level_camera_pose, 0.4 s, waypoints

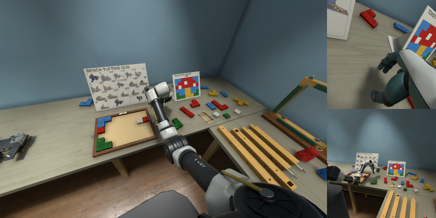R 24 529 607, 0 100 0, 25 0 97, 49, tips 15 15 124, 23 79 125, 6 79 125, -10 41 66, -21 39 60. Base. Head -26 38. Camera 600, 3 69 72, 100 -5 0
R506632402500600500525500597049t500500500i500500500m500500500r500500500l500500500 B500500500 E500500

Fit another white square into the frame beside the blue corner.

R506632402500600500524500597048i500499500m500499500l501500500 B538415359 E501499
